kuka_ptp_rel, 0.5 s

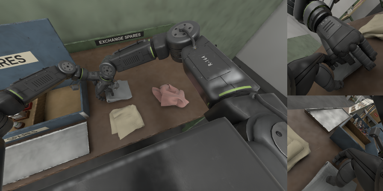R joints 91 13 -114 85 106 -42 -26, 477 57 31, -1 -18 -98, 0 98 -18, 40, tips 13 13 104, 20 66 105, 5 67 105, -8 34 55, -18 33 49. L joints 74 32 -93 71 127 -50 -72, 557 59 32, 0 -18 -98, 0 98 -18, 40, tips 12 -13 105, 20 -67 106, 5 -65 105, -8 -33 54, -18 -33 47. Torso joints 685. Base. Head -20 58. Camera 120 -22 540, 49 -18 -85, -34 -94 0

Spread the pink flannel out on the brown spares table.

R: PTP_REL {A1 0.12, A2 1.16, A3 1.35, A4 1.00, A5 0.67, A6 0.07, A7 -0.61}
R: GRIP(40.4)
R: SET_thumb({thumb_x 0.2, thumb_y 1.1, thumb_z 0.3})
R: SET_index({index_x 0.3, index_y -1.0, index_z -0.1})
R: SET_middle({middle_x -0.2, middle_y -1.7, middle_z 0.2})
R: SET_little({little_x -0.2, little_y 0.2, little_z 1.0})
L: PTP_REL {A1 1.93, A2 0.14, A3 -0.88, A4 1.01, A5 -1.44, A6 -0.77, A7 2.69}
L: GRIP(40.6)
L: SET_thumb({thumb_x 0.7, thumb_y -1.4, thumb_z 0.2})
L: SET_index({index_x -0.3, index_y 1.2, index_z 0.1})
L: SET_ring({ring_x 0.1, ring_y -0.1, ring_z 1.0})
L: SET_little({little_x -0.5, little_y 0.0, little_z 1.9})
